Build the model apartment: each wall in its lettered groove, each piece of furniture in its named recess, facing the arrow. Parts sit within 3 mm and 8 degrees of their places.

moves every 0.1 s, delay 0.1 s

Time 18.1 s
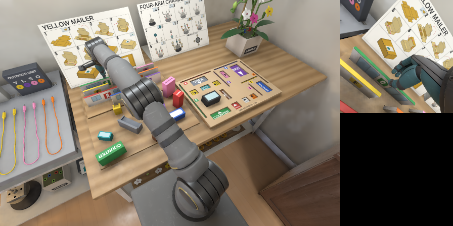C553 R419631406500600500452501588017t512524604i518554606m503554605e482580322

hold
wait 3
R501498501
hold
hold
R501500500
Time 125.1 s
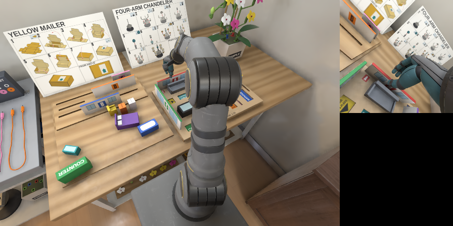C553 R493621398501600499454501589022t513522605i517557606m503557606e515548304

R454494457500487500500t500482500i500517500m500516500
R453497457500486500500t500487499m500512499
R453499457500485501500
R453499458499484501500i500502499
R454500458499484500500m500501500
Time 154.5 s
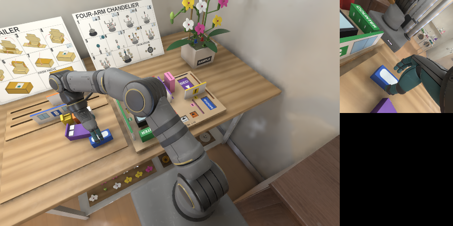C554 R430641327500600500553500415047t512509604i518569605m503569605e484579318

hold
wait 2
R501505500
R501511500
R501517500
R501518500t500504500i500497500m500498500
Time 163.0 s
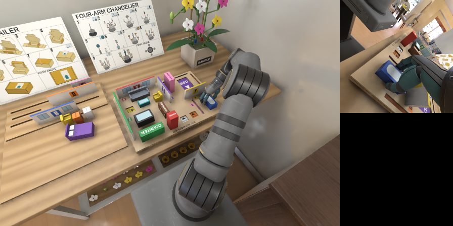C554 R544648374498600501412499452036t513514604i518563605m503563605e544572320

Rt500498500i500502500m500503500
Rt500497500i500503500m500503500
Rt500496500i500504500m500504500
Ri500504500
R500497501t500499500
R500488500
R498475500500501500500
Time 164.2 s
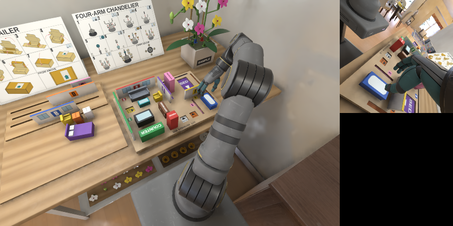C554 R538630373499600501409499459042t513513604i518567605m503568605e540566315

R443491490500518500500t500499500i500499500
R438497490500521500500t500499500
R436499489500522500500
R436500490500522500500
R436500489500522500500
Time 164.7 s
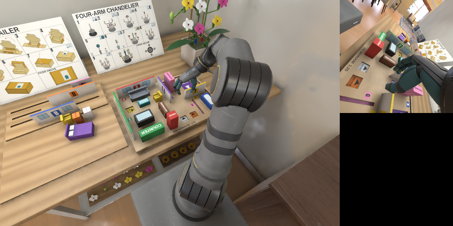C554 R512627369499600501401500486040t513513604i518565605m503566605e530555304

R436500490500522501500
R436500489500522501500
R436500490500522501500
R436499490500523500500
R436499490500523500500
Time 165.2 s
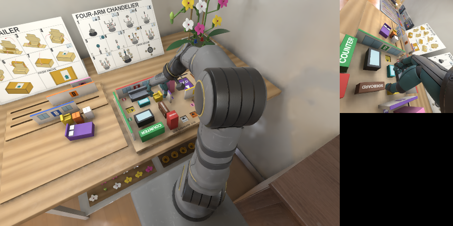C553 R484627364500600501402499521040t513513604i518565605m503566605e521550291

R436499490500523500500
R436500490499522500500
R436500490499522500500
R436500490500522500500
R436500490500523501500
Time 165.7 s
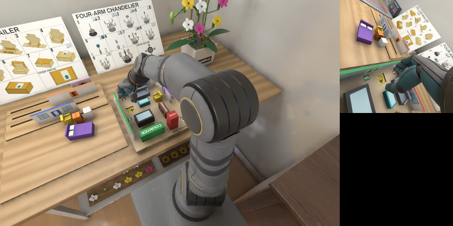C553 R458627360501600500413501550040t513513604i518565605m503566605e516549286

R436499490500523501500
R436499490500523501500
R436500490501523501500
R436502491501522501500
R436505491501520501500
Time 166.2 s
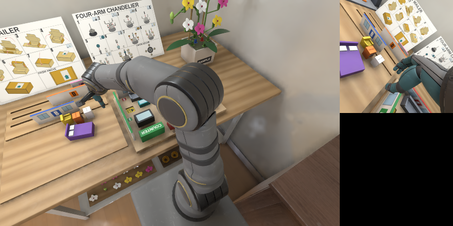C553 R426627354501600500438501578040t513513604i518565605m503566605e507552293

R439509491501516501500
R446516492501512501500
R457521493
R473522496500504500500
R486518498
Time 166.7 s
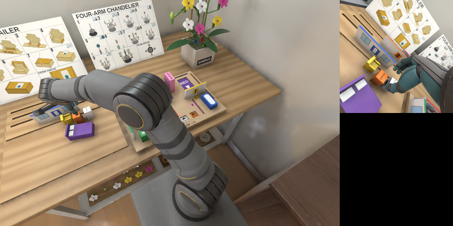C553 R402633350500600500454500589040t513513604i518565605m503566605e487562299

R496511500
hold
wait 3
R501499501
hold
R502498502
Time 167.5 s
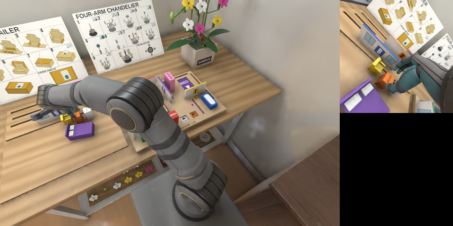C553 R400637350500600500455500589040t513513604i518565605m503566605e483565300

hold
hold
hold
R500508499
R500516498500499501500t500503500i500497500m500497500
R500520498t500505500i500495500m500495500
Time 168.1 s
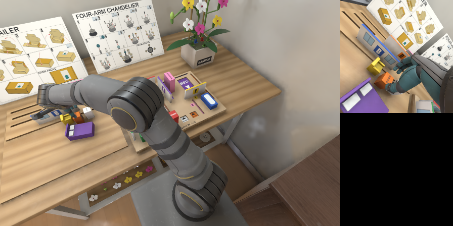C553 R400637350500600500455500589040t513513604i518565605m503566605e483565300

R500517499i500495500
R500510500t500504500i500495500m500495500
Rt500504500i500495500m500495500
Rt500504500i500495500m500495500
R501500500t500499500i499500500m500498500
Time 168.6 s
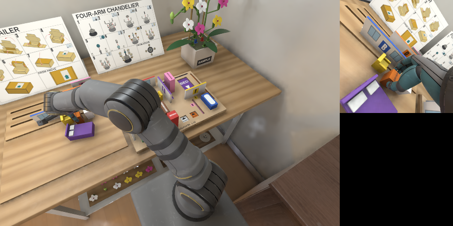C553 R400644350500600500454500589028t513518605i518559605m503559605e481566300

Rt500505499i500497499
R501498500t501511498i500494498m500498499
R501489501t501515497i500491498m500497499
R502476501
R505459501500498500500t501514497i499491498m501495499
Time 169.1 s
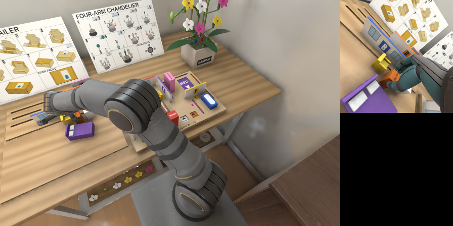C553 R400643349500600500454500589026t513519605i518557605m503558605e482566300

R510448501500495500500
R518446502501491500500m500495498
R527454502501488500500
R539469502501485499500
R548481503501482499500
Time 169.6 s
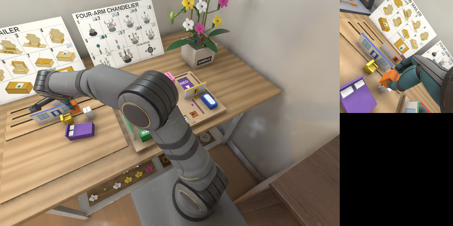C553 R404625350499600501448499585025t513520605i517557605m503558605e492558298

R556492503502480500500
R560497503501478500500
R563500503501477500500
R564500504501477499500
R563500505502477500500
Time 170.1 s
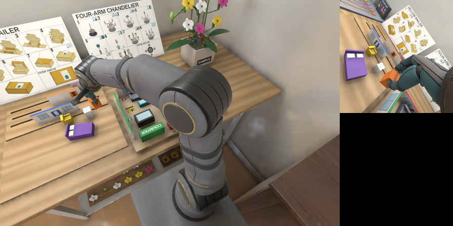C553 R429619351499600503423497564025t513520605i517557605m503558605e510550288

R562499505502477500500
R562499505502476501500
R562499504502476501500
R563499504501476502500
R563499504501477501500
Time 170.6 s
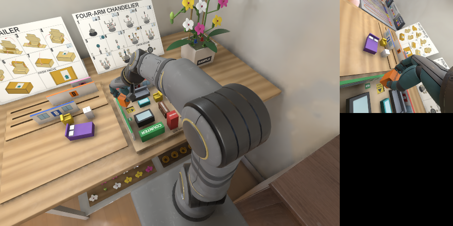C553 R457619353497600507406495534025t513520605i517557605m503558605e516548277

R564500504501477501500
R563500504501476501500
R564500504500476501500
R564501505500476501500
R564502504500477501500
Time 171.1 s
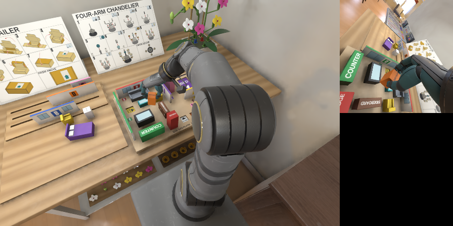C553 R484618355492599508400492499025t513520605i517557605m503558605e519548281

R564504504500477501500
R564508504500477500500
R562514504500478500500
R556522504500482500500
R548529503500486500500e519513531
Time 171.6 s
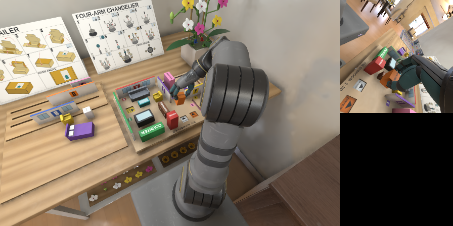C553 R512621356487599506407490465025t513520605i517557605m503558605e524551294

R535536503500491500500
R523539502500495500500t500514496i500491498
R512534501
R505525500
R501513500
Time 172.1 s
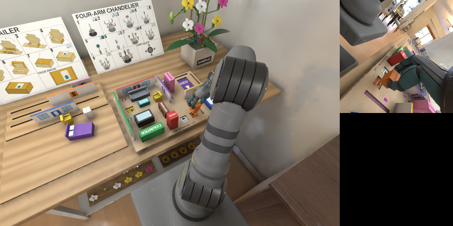C554 R526634357485599504413489452025t513520605i517557605m503558605e530556306

hold
hold
hold
R500500500500499500500
hold
R500500500499500500500
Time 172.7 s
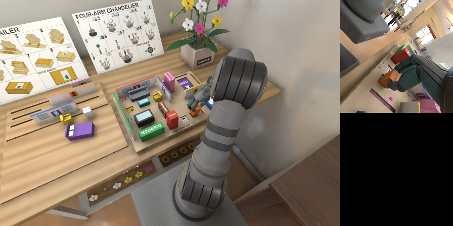C554 R527639357486599504413490452025t512520604i518557605m503558605e531557307

R500501499498501500500
R500502499
R500504499499501500500
R500504500
R502503499
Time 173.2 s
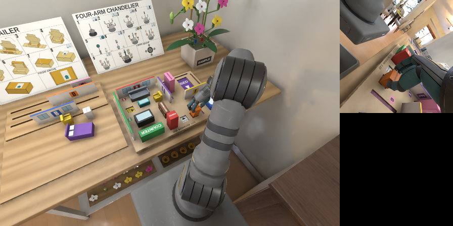C554 R527640357486599503413489453025t512520604i518557605m503558605e531557308

R501502500499500499500
R499503500499500496500
R496504502498500493500
R495505502497500490500
R495504502497500490500
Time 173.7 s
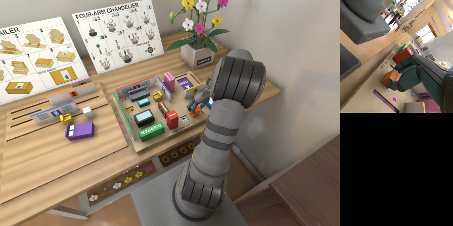C554 R527641356489599501412491453025t512520604i518557605m503558605e530557308

R497503502498500493500
hold
hold
R500499500t501512497
Rt501505499i500496499m500498500
Rt500499500i500501500m500501500
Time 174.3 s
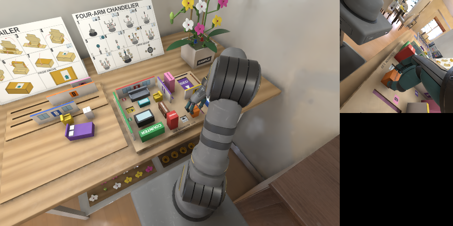C553 R526643357499600498412498453025t512520604i518557605m503558605e529557308

hold
Rt500499500i500502500m500502500
Rt500498500i500502500m500502500
Rt500496500i500504500m500504500
Ri500505500
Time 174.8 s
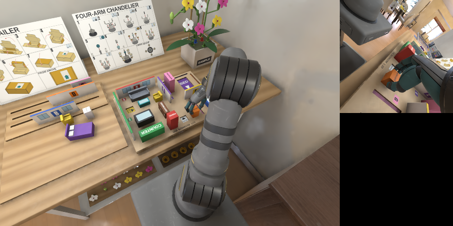C554 R526642357499600498412498453030t512518604i518560606m503560605e529557308

hold
R499500500i500502500
Rm501501500
hold
hold
R499494500
